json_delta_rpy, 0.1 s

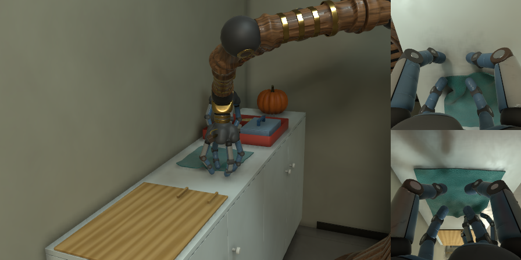R 733 -22 857, 0 27 -96, -71 67 19, 55, tips 0 -37 179, 37 0 179, 0 37 179, -37 0 179. L 638 210 783, 0 5 -100, 70 71 4, 63, tips 0 41 179, 41 0 179, 0 -42 179, -44 0 179. Base. Camera 56 1579 1391, 43 -85 -29, -90 -44 -4

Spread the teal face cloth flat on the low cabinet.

{"left": {"position": {"x": -1.2, "y": 1.3, "z": -0.3}}}
